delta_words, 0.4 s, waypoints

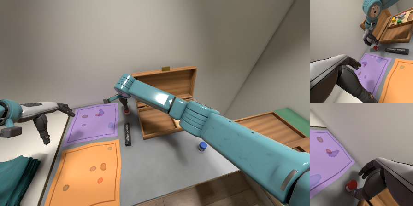R -162 453 458, 0 100 0, -38 0 92, 43, tips 15 18 125, 21 76 126, 4 76 126. L -343 354 251, 0 100 0, -19 0 -98, 96, tips 15 12 123, 21 -106 124, 4 -106 125. Base. Head -14 43. Camera 523, 0 69 73, 100 0 0

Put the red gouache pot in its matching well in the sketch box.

R left 1 down 33 away 1 tipaway 0 open 2t500500500i500501500m501501500 L right 0 B500500500
